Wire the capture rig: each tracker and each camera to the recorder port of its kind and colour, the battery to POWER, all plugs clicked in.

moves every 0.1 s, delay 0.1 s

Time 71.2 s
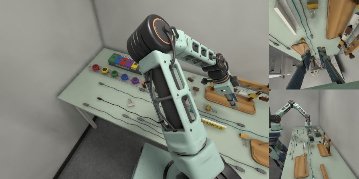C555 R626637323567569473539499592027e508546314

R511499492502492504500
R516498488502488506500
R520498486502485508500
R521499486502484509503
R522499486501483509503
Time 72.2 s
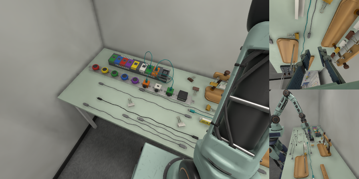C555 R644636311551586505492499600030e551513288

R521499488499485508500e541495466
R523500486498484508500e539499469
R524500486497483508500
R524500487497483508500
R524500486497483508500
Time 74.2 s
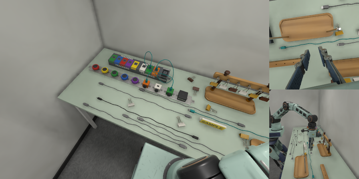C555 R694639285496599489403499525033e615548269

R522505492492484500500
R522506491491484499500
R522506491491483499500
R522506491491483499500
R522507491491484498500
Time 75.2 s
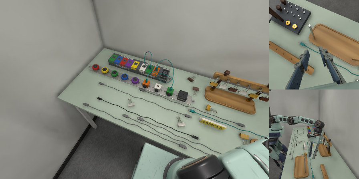C555 R716645276513591461406500467036e624583274

R519511492492483495500
R518511493493483494500
R517514493494483494500
R515514494494483494500
R513516493494484493500
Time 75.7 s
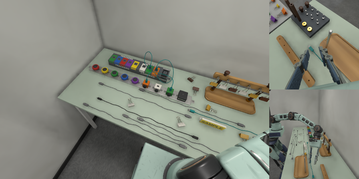C555 R727653271536582456423500437036e621572277

R512519494494483492500
R509520496495485493500
R506522497496487494500
R503518498498491496500
R501512499499495498500
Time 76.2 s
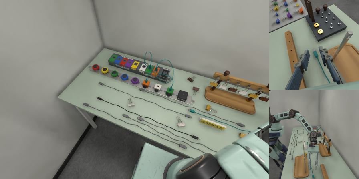C555 R733661268555573460442500419036e618568282

R501506500
hold
R500500499500500500500
hold
R500500500500500500493
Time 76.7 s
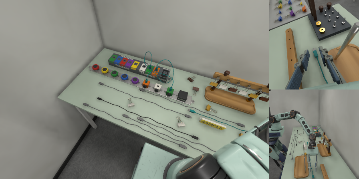C555 R733666267560571463448500415036e617570283

R500502500
R501504499500500500489
R502509498500499500500
R503513498
R503516499500499500500
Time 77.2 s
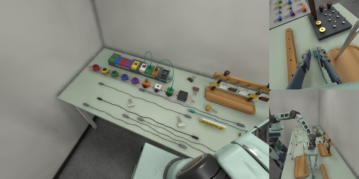C555 R734668267560571463448500415025e618571283

R502516500
R500515499
R500511500
R500508500
R500505501
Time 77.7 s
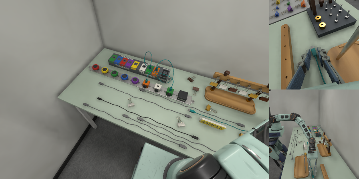C555 R734675266561571464449500414025e619577282

R500503500
hold
hold
R500501500500500500475
hold
hold
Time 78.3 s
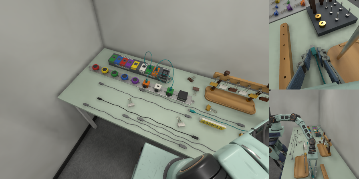C555 R734677267561571464449500414025e619579282

hold
hold
hold
hold
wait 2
Re497504507
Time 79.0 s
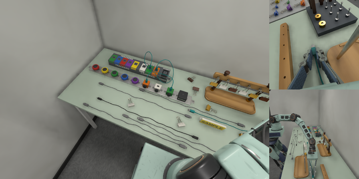C555 R734677267561571464449500414014e619579283

Re495506511
Re492508514
Re492509514
Re493509512
Re495509510
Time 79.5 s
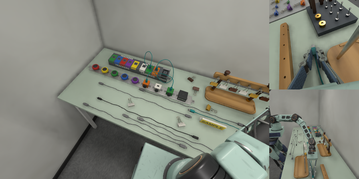C555 R734677267561571464449500414014e617581288

R500501500e494511511
Re494512511
Re494510509
Re493511510
Re494513510
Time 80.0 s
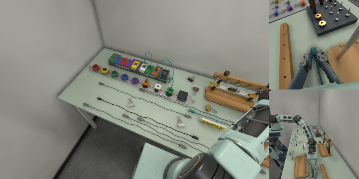C555 R734677267561571464449500414014e614587293

hold
hold
R500497500
R499490500501501501500
R497475501502503502500e494493508
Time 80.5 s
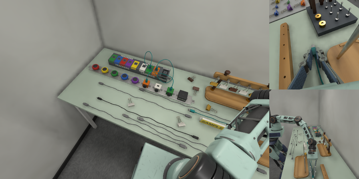C555 R734676267561570464449500414014e612589296

R495461502502505503500
R491453506502507504500
R487449505502509505500
R482450507503509505500
R478450508504509505500
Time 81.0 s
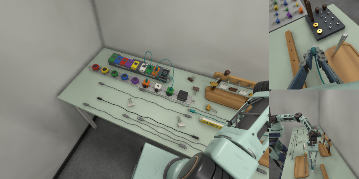C555 R730656268553575461441500420014e609578299

R473453507504510505500e487470506
R470455508504510505500e485472507
R466458509504510505500e484473507
R464460510504510505500e482472505
R462462510504510505500e481473504
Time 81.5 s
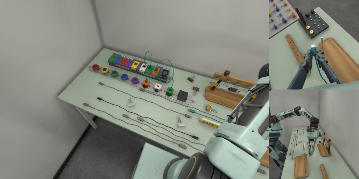C555 R717633273541582460429501430014e600561302

R460463511504511505500
R458466511504511505500
R457468511505510505500
R455469511505510504500e474475503
R454470511505511504500e473478503
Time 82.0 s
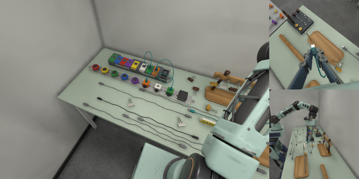C555 R694612279526589462416501445014e588545304

R454472511505511504500e473479502
R454473511505511504500
R453474511505511504500
R452475512505510504500
R451476512505510503500e467480496
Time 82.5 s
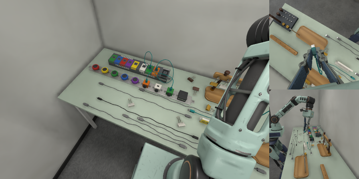C555 R669597286514594468407501463014e571532304

R450477512506511503500e465482495
R450479512506511503500e465483492
R451480511505511503500e465483490
R449480512506511503500e462483488
R449480512506510502500e461485487
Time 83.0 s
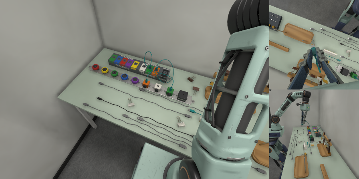C555 R642585293505597478402501481014e551522300

R449482512506510502500e460489486
R449483513505511502500e460492486
R449484513505511502500e459495487
R449484513506510501500e458499489
R448485513506510501500e456504491
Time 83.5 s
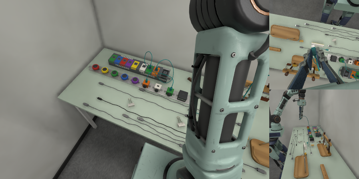C555 R615575300500599489400500500014e528516293

R448486513505511501500e457508493
R448487514505511500500e456512494
R448488514506510500500e457509484
R447488514506510500500e458506475
R448488514506510500500e460504467
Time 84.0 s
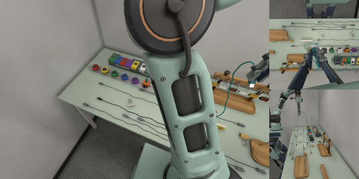C555 R590568307500600500401500517014e504520287

R448490515505510499500e463503461
R448491515505510499500e467503457
R448491516506509499500e470506461
R448492517506507499500e473508462
R449494518506505498500e479506460
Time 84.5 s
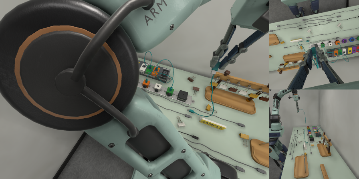C555 R559562317504599512407500536014e484523267

R449495518506503498500e480510467
R449495519506501498500e476521484
R448497521506500499500e474528496
R450500523506500499500e475531503
R452502525506500499500e477533506
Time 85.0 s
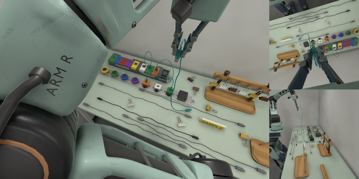C555 R531559327510597523409500540014e471532255

R455507528506500498500e481531508
R458512531506500498500e484528505
R467519533506499498500
R476527535506499498500e490520501
R491534535507500498500
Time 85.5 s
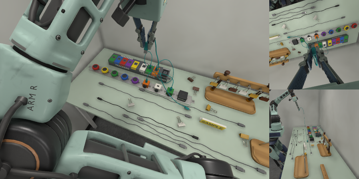C555 R508564343514594533409500540014e460548258

R504540532507500498500
R515544527507500498500
R522544522506500498500e492525507
R527545518506500497500e492527508
R529547515506500497500e493526507
